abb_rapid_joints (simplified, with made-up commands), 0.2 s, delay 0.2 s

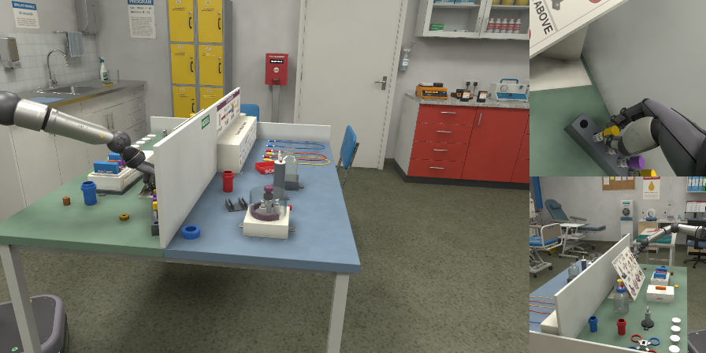R joints 106 55 46 68 -84 -30 24, 614 -389 81, 0 0 -100, 99 -15 0, 8, tips 12 27 105, 21 47 106, 5 49 105, -8 34 54. Torso joints 819. Base. Camera 471 -1561 560, 39 85 -34, 91 -40 3
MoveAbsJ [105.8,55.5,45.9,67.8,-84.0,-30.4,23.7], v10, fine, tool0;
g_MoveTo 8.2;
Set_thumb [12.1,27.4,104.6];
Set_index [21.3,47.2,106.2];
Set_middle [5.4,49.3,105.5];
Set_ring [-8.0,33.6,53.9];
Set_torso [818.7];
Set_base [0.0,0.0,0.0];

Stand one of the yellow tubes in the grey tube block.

MoveAbsJ [107.2,55.9,45.8,68.5,-84.1,-31.6,23.6], v30, fine, tool0;
g_MoveTo 0.0;
Set_thumb [14.1,41.3,100.8];
Set_index [18.3,38.2,103.2];
Set_middle [5.3,43.7,102.2];
Set_ring [-8.0,33.6,50.5];
